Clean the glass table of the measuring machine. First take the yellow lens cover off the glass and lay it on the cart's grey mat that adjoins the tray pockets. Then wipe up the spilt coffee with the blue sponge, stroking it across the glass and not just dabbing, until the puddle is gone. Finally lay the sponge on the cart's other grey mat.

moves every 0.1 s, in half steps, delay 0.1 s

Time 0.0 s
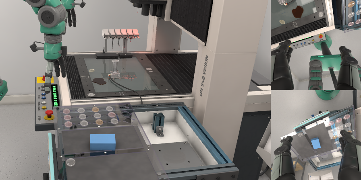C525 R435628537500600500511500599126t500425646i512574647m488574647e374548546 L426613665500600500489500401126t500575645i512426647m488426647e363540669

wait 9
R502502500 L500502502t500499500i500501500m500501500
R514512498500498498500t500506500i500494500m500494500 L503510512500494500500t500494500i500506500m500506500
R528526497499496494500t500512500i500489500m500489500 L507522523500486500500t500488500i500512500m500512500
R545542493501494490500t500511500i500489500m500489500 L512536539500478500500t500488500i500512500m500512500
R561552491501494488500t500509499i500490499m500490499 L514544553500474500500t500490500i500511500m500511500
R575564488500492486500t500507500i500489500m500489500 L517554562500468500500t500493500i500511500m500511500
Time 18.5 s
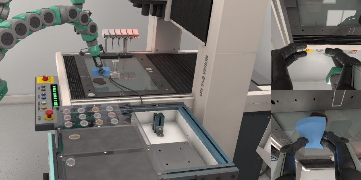C525 R463677698530595508475500597028t500473646i512519648m488518647e399599648 L423647763500600500520500402044t500531630i512470631m488470631e370563731

R502526500
R500540500i500495498
R500548500t500509498i500493498m500494498
R500544500t500511497i500491497m500492498
R500534500t500513496i500490497m500491497
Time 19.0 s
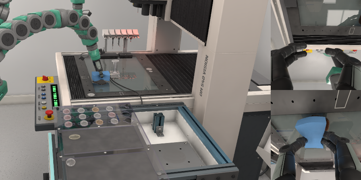C525 R463684698530595507475500597032t500471647i512521648m488520648e400602649 L423647764500600500520500402044t500531630i512470631m488470631e370563731

R497520508
R494510517m500491497
R493506527t500513497i500490497m500490497
R491504531i500490497
R491504529
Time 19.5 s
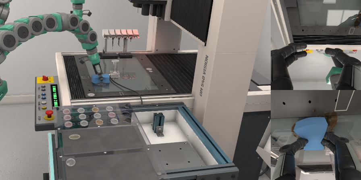C525 R463689702530595507475500597027t500474646i512518647m488518647e401607652 L423647763500600500520500402044t500531630i512470631m488470631e370563731

R493504525
R494496519t500510498i500493498m500493498e497504512
R497486508t500509498i500494498m500494498e497492506
R495482513t500508498i500495498m500495498
R493484527t500507498m500496499
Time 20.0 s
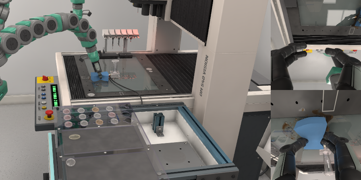C525 R461688707530595508475500597027t500473646i512518647m488517647e400608654 L422647764500600500520500402044t500531630i512470631m488470631e370563731

R488494540i500495499
R489504544i500494498 L500500500
R492516533t500511497i500491497m500492497
R496518517t500512497i500490497m500491497
R502520496
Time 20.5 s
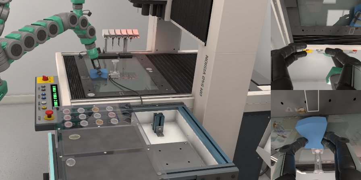C525 R459687715530595508475500597030t500472646i512520648m488519647e401615660 L423647763500600500520500402044t500531630i512470631m488470631e370563731

R506512481t500513497i500490497m500491497
R509506469t500512497
R510502463t500510497i500491497
R511502456t500508498i500492498m500492498
R511502456t500507498i500493498m500493498
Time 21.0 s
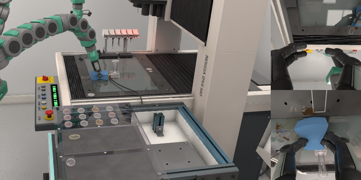C525 R460689710530595508475500597027t500475646i512519647m488518647e400611656 L423647763500600500520500402044t500531630i512470631m488470631e370563731

R513502454m500494498
R511500458t500507498
R512504460
R510502463t500510497i500491497m500491497
R509500469t500512497i500490497m500490497
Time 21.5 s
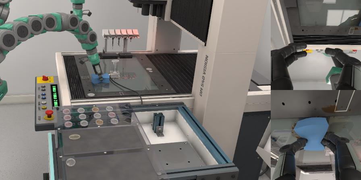C525 R463689699530595508475500597029t500474646i512520647m488520647e400605650 L423647763500600500520500402044t500531630i512470631m488470631e370563731

R507500475t500513497i500489497m500489497
R506494483m500489497
R505484491
R506480483t500510497i500491497m500491497
R512482460t500508498i500493498m500494498
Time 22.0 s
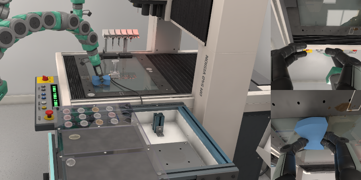C525 R465688693530595508475500597026t500475646i512518647m488518647e400601647 L423647763500600500520500402044t500531630i512470631m488470631e370563731

R516492444t500506498i500494498m500495499
R517502438t500505499i500495499m500496499
R511512452i500495499
R508518479t500508498i500494498
R498518502m500494498
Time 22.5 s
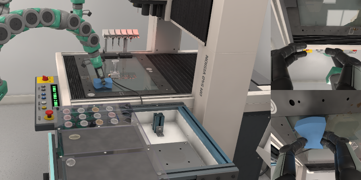C525 R468687681530595508475500597030t500472647i512520648m488519647e401596639 L423647763500600500520500402044t500531630i512470631m488470631e370563731

R494512519
R489508531t500510498i500492498m500492498
R489504542t500513496i500491497m500491497
R487502548t500515496i500489497m500490497
R487502550i500490497
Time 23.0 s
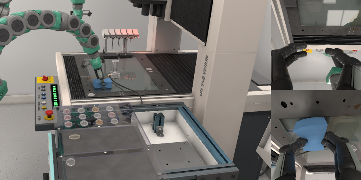C525 R467689686530595507475500597029t500472646i512519647m488518647e401599643 L423647763500600500520500402044t500531630i512470631m488470631e370563731

R487504546
R489502542i500492497
R490502537t500510497i500493498m500493498
R491502531t500509498i500494498m500494498
R492492521t500508498i500495498
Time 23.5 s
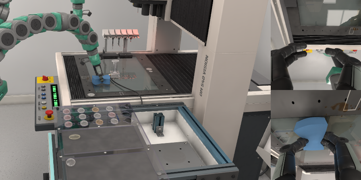C525 R464689698530595507475500597026t500474646i512517647m488517647e401605650 L423647763500600500520500402044t500531630i512470631m488470631e370563731

R497476508t500508498m500495498
R500454498
R503436490t500510497i500492498m500493498
R505430469t500512496i500490497m500491497
R506434443t500514496i500489497m500490497
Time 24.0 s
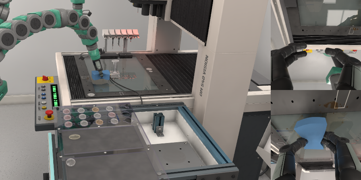C525 R464679698530595508475500597029t500473646i512519647m488519647e399597647 L423647763500600500520500402044t500531630i512470631m488470631e370563731

R507446421
R510458410
R511472404t500511497i500491497
R509474402t500509498i500492498m500493498
R511474400t500508498i500493498m500494498
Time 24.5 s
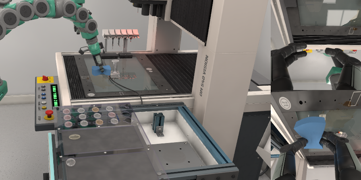C525 R465668678530595508475499597026t500475646i512518647m488517647e396584635 L423647763500600500520500402044t500531630i512470631m488470631e370563731

R511474402t500507498i500494498
R510474408t500507498i500494498m500495498
R508480415t500507498i500495498
R508480427t500509498i500493498
R507482441t500512497i500491497m500492498
